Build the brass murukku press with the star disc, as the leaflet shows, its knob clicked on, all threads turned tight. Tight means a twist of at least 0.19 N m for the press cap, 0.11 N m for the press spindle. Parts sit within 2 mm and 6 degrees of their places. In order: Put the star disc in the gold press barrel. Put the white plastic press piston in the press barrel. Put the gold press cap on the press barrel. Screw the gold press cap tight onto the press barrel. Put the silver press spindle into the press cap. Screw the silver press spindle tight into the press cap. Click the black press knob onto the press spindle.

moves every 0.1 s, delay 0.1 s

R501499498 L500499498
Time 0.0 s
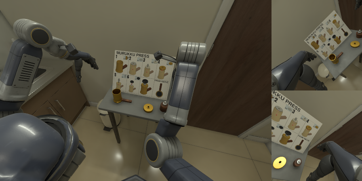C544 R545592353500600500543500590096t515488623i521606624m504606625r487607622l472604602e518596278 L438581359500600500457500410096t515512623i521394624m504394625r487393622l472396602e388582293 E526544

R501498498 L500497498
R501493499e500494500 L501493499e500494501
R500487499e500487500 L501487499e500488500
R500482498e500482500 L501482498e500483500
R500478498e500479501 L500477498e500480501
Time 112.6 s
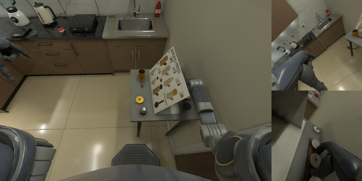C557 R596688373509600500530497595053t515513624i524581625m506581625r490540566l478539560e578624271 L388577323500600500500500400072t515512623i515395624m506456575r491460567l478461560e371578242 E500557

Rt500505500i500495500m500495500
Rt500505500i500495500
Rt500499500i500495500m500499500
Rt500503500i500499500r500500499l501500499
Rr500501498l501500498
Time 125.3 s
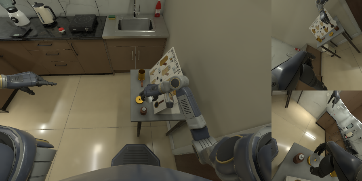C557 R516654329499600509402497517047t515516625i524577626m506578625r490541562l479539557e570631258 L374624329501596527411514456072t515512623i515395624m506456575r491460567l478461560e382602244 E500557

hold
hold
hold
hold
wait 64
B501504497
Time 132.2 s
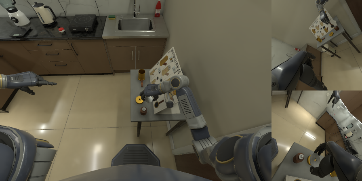C557 R517653330499600509402497517047t515516625i524577626m506578625r490541562l479539557e570631258 L374623329501596527411514456072t515512623i515395624m506456575r491460567l478461560e382602244 E500557

B503512492
B506522484
B509532478
B512540472
B514547467
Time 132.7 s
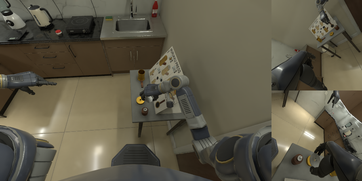C557 R516653330498600509402497517047t515516625i524577626m506578625r490541562l479539557e567631259 L373623329501596528411513456072t515512623i515395624m506456575r491460567l478461560e378602246 E500557

B516553463
B517557460
B518558458
B518559458
B517558459
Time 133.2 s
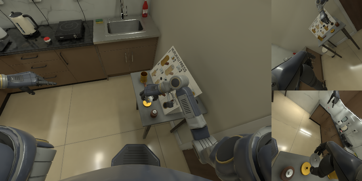C557 R517653330499600509402497517047t515516625i524577626m506578625r490541562l479539557e568631258 L374623329501596528411514456072t515512623i515395624m506456575r491460567l478461560e379602247 E500557

B516555461
B515550464
B514544469
B511537474
B508529480
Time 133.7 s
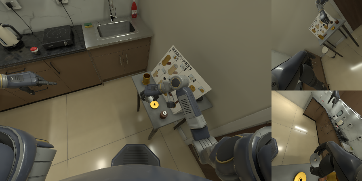C557 R517653330499600509402498517047t515516625i524577626m506578625r490541562l479539557e570631258 L375624329501596527411514456072t515512623i515395624m506456575r491460567l478461560e381602245 E500557

B505519486
B503509493
B503504496
B509507492
B519514485
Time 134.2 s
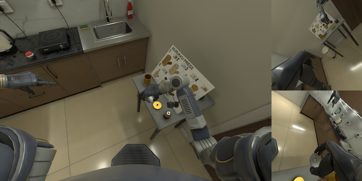C557 R517653330499600509402497517047t515516625i524577626m506578625r490541562l479539557e570631259 L374623329501596528411514456072t515512623i515395624m506456575r491460567l478461560e381602245 E500557

B529521477
B537527471
B543532466
B548535462
B552537459
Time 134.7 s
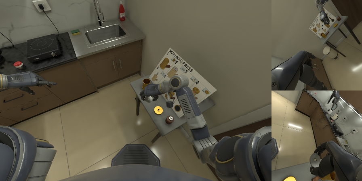C557 R517653330499600509402497517047t515516625i524577626m506578625r490541562l479539557e569631260 L374624329501596528411514456072t515512623i515395624m506456575r491460567l478461560e380602249 E500557

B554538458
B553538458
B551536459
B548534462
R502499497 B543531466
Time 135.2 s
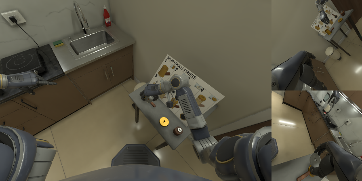C557 R517653330499600509402498517047t515516625i524577626m506578625r490541562l479539557e570631259 L374624329501596527411514456072t515512623i515395624m506456575r491460567l478461560e381602247 E500557

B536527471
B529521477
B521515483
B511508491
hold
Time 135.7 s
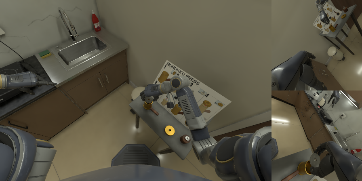C557 R517654329499600509402497517047t515516625i524577626m506578625r490541562l479539557e571631256 L375624328501596527411514456072t515512623i515395624m506456575r491460567l478461560e383602242 E500557

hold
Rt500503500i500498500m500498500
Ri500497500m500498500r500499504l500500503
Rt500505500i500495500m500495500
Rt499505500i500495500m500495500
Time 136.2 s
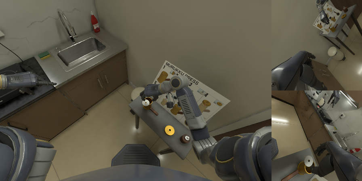C557 R516653330499600509402497517039t516520625i524573626m506575625r490540564l479539558e570631259 L374623329501596528411514456072t515512623i515395624m506456575r491460567l478461560e381602244 E500557

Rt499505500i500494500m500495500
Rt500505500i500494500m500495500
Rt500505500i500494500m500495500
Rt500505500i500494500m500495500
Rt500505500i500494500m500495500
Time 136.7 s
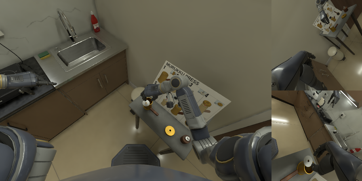C557 R517653330499600509402497517023t515528625i524565626m506567625r490540566l479539560e570631258 L374623329501596528411514456072t515512623i515395624m506456575r491460567l478461560e382602244 E500557

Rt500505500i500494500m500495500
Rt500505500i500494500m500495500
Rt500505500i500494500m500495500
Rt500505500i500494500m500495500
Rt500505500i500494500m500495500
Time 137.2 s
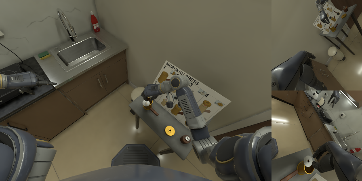C557 R517653330499600509402497517008t515535625i524556626m506559625r490540566l479539560e570631258 L374623329501596527411514456072t515512623i515395624m506456575r491460567l478461560e382602244 E500557

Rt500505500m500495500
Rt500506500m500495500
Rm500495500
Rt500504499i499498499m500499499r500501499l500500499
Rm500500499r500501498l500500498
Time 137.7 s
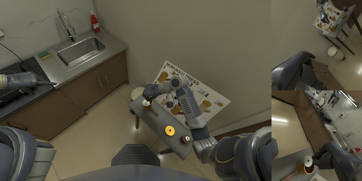C557 R517653330499600509402497517000t515541625i524551626m506552626r490540566l479539560e570631258 L374623329501596527411514456072t515512623i515395624m506456575r491460567l478461560e382602244 E500557

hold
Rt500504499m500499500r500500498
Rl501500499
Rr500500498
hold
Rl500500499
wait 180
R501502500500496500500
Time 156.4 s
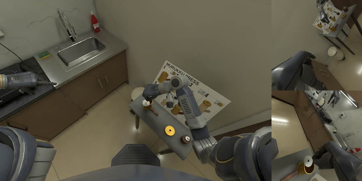C557 R517653330499600509402497517000t515543625i524551626m506553625r491540562l479539556e570631258 L374623329501596527411514456072t515512623i515395624m506456575r491460567l478461560e382602244 E500557

R500505500499491500500t500498500i500502500m500503500
R500507501498489500500t500484501i501515502m500516501r500500502l500500502
R500507501498488500500t500471500i501526500m500523500
R500507501499487500500t500471500m500526500
R500507500499487500500t500481499i499519498r500500502l500500502
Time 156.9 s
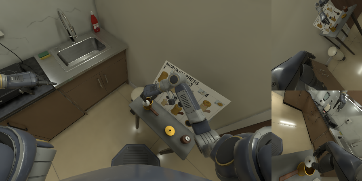C557 R516657330498600506400498497040t515519625i525573626m506574626r491540564l479539558e574628265 L374623329501596527411514456072t515512623i515395624m506456575r491460567l478461560e382602244 E500557

R499507500499487500500
R499507501499487500500
R500507501498488500500
R500507501498488500500
R499507501499487500500
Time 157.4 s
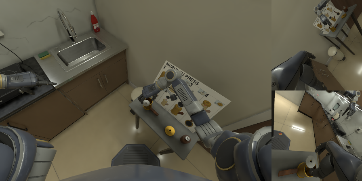C557 R515661331497600502404498473057t515511625i524583625m506583625r491540566l478539560e575624274 L374623329501596527411514456072t515512623i515395624m506456575r491460567l478461560e382602244 E500557

R500507501499487500500
R500507501499488500500
R499507500499488500500
R499507500499488499500
R500506500499490499500
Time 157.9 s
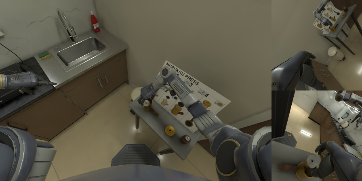C557 R514665332498600500413498451057t515511625i524583625m506583625r491540566l478539560e574620283 L374623329501596527411514456072t515512623i515395624m506456575r491460567l478461560e382602243 E500557

R501503500499495500500
hold
R501499499
hold
hold
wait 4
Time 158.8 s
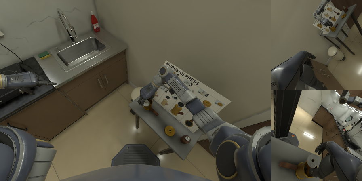C557 R514666332498600499415497447057t515511625i524583625m506583625r491540566l478539560e573619284 L374623329501596527411514456072t515512623i515395624m506456575r491460567l478461560e382602243 E500557

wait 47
R501505499
R501510498
R501511498
R501510499
R501506499
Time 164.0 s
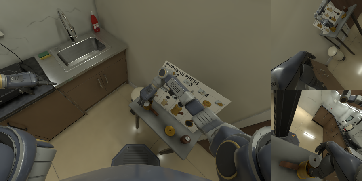C557 R514671332498600498415497447057t515511625i524583625m506583625r491540566l478539560e573620284 L374623329501596527411514456072t515512623i515395624m506456575r491460567l478461560e382602243 E500557

hold
hold
Rt500506500i500495500m500495500
hold
Ri500495500m500495500
Rt500504500i500495500m500495500
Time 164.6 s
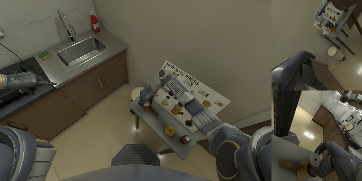C557 R514671332498600499415497447048t515516625i524578625m506578626r491540566l478539560e573620284 L374623329501596527411514456072t515512623i515395624m506456575r491460567l478461560e382602243 E500557

Rt500499500i500495500m500495500
Rt500500499i500500501m500499500
Rt500503499i500501500m500500499r500500499l500500499
Ri500501500r499500498l500500498
Rt501505500i500498499m500499499
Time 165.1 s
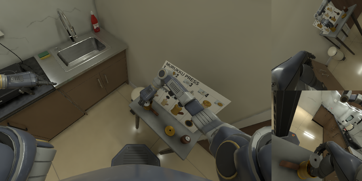C557 R514671332498600499415497447047t515516624i524577626m506577625r490540565l478539559e573620284 L374623329501596527411514456072t515512623i515395624m506456575r491460567l478461560e382602243 E500557

Rm500498500r500500498l501500498
Rt500503500
hold
hold
hold
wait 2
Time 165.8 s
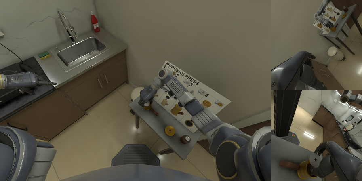C557 R514671332498600499415497447046t515516624i524577625m506577625r490540563l479539557e573620284 L374623329501596527411514456072t515512623i515395624m506456575r491460567l478461560e382602243 E500557

R501499499
R501494499
R502490499500501500500
R504492502500505500500e506498499
R507495505500510500500
R510497507500513500500
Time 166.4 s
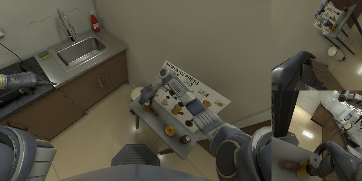C557 R516668333498600499411497454046t515516624i524577625m506577625r490540563l479539557e575620283 L374623329501596527411514456072t515512623i515395624m506456575r491460567l478461560e382602243 E500557

R510499507500514500500
R508502505500511500500
R505504502501506500500
R502503500
R501501499
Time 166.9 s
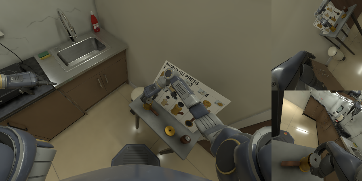C557 R519669336498600499405497469046t515516624i524577625m506577625r490540563l479539557e575622279 L374623329501596527411514456072t515512623i515395624m506456575r491460567l478461560e382602244 E500557

R501500499500500500500
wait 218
Rt499502500i500499500
Rt500501500i500499500m500499500
Rt500499500i500501500m500501500
Rt500498500i500503500m500503500
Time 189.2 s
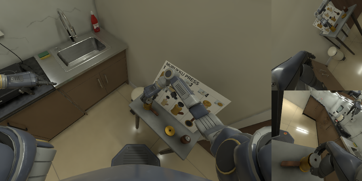C557 R519669336498600499405497469047t515515624i524577625m506577625r490540563l479539557e575622279 L374623329501596527411514456072t515512623i515395624m506456575r491460567l478461560e382602244 E500557

Rt500496500i500504500m500504500
Ri500504500m500504500
Rm500503500r500500501l500500501
Rr500500502l500500502
Ri500501500
Rr500500502
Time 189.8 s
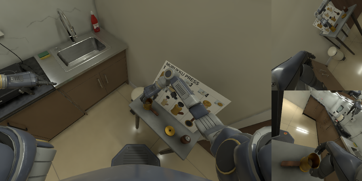C557 R519669336498600499405498469056t514511624i524582625m506582625r490540565l479539559e575622279 L374623329501596527411514456072t515512623i515395624m506456575r491460567l478461560e382602243 E500557

Rl500500501
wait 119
Re505496503
R500499499e513490507
Re517486509
Re518484510
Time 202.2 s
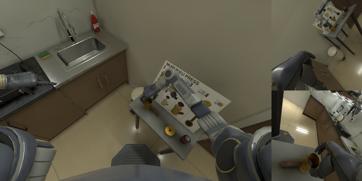C557 R518669336498600499405498469056t514511624i524582625m506582625r490540566l479539559e580618281 L374623329501596527411514456072t515512623i515395624m506456575r491460567l478461560e382602244 E500557

Re517482511
Re516481511
Re514480512
Re512481511
R502500500
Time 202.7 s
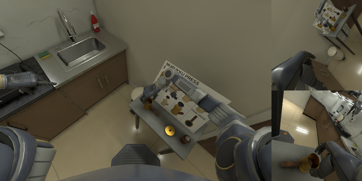C557 R518669336498600499405498469056t514511624i524582625m506582625r490540566l479539559e588608287 L374623329501596527411514456072t515512623i515395624m506456575r491460567l478461560e382602243 E500557

hold
hold
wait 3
Rt501496500i500504500m500504500
Rt501493500i500508500m500508500
hold
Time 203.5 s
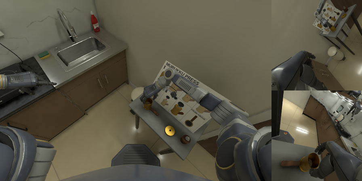C557 R519669336498600499405497469063t515508624i524586625m506586625r490540566l479539559e589607287 L374623329501596527411514456072t515512623i515395624m506456575r491460567l478461560e382602243 E500557

hold
Rt500498500
hold
R501500498
R501505498
R501511498501500499500
R500514499501500498500
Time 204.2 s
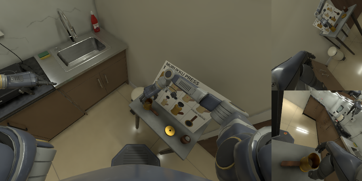C557 R519671336498600499405498469072t515504624i524590625m506590625r490540566l479539559e588608287 L374623329501596527411514456072t515512623i515395624m506456575r491460567l478461560e382602243 E500557

R500513499
R501507498
R501502498
hold
hold
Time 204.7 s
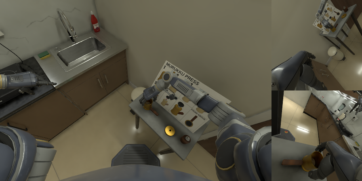C557 R519676335499600500405499469072t515504624i524590625m506590625r490540566l479539559e587609287 L374623329501596527411514456072t515512623i515395624m506456575r491460567l478461560e382602243 E500557

Rt500505500i500495500m500496500
Ri500494500m500495500
Rt500505500i500494500m500495500
Rt500505500i500494500m500495500
Rt500504500i500495500m500495500
Rt500504500i500495500m500495500
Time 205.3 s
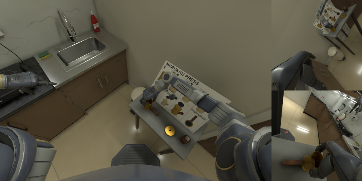C557 R519676335499600500405499469057t515511624i524581625m506583625r490540566l479539559e587609287 L374623329501596527411514456072t515512623i515395624m506456575r491460567l478461560e382602243 E500557

Rt500504500i500495500m500495500
Rt500504500i499500500m500499500
Rt500510499i499496500m500496499r500500499l500500499
Rt501521497i499490499m500491498r500500497l500500497
Rt502529494i499485498m500486496l501500497
Rm500486496r500500497
Rt502529494i498483497m500484496r500500497l501501498
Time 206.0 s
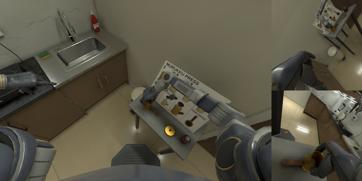C557 R519676335499600500405499469051t516514624i524579625m506580625r491540563l479539557e587609286 L374623329501596527411514456072t515512623i515395624m506456575r491460567l478461560e382602243 E500557

Rl500500498
Rr499500497l500500498
Rr499500497l500500498
hold
Rr500501497l500501498
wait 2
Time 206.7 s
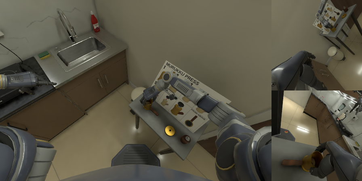C557 R519676335500600500405500469051t515514624i524579625m506580625r490541557l478540552e587609287 L374623329501596527411514456072t515512623i515395624m506456575r491460567l478461560e382602243 E500557

Rr500501499l500501499
hold
hold
Rr500502499l500501499
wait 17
R501490500e504493504
R501479500
R500471499
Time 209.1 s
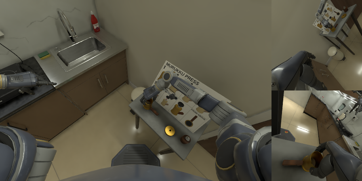C557 R519672336500600500405500469051t515513624i524578625m506579625r490543556l478542551e588607287 L374623329501596527411514456072t515512623i515395624m506456575r491460567l478461560e382602243 E500557

R501466498
R502464497
R503466496500499499500
R509470490500497500500e512488500
R516475483500495500500e516490493
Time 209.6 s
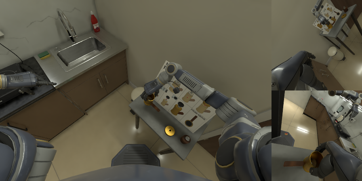C557 R520655334500600501406500467051t515513625i524578625m506579625r490543556l478542551e594602287 L374623329501596527411514456072t515512623i515395624m506456575r491460567l478461560e382602243 E500557

R523484475499492500500e517495485
R528493470499490500500e517499480
R530497468500490500500e518500476
R529498467500489500500e517499475
R529499468499489500500e515498476
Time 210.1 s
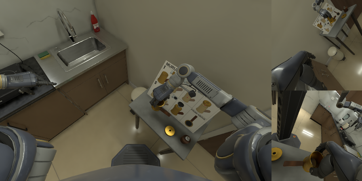C557 R534651319499600501413500451051t515513625i524578625m506579625r490543556l478542551e604601275 L374623329501596527411514456072t515512623i515395624m506456575r491460567l478461560e381602243 E500557

R529499468499490499500e514497475
R530499468499490499500e514496474
R530498468500489500500e514494474
R529498468500489500500m499486497e513493474
R529498468499490499500e511492474
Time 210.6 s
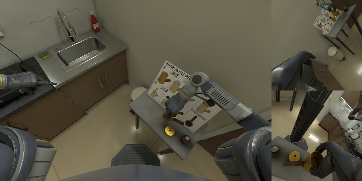C557 R550651302499600501424500435051t515513625i524578625m506579625r490543556l478542551e611599260 L374623329501596527411514456072t515512623i515395624m506456575r491460567l478461560e381602244 E500557

R529499468499490499500e510491473
R529499468499489500500e510489473
R529498469500489500500e511484474
R529498469500490499500e514473477
R528498470499490499500e514469479
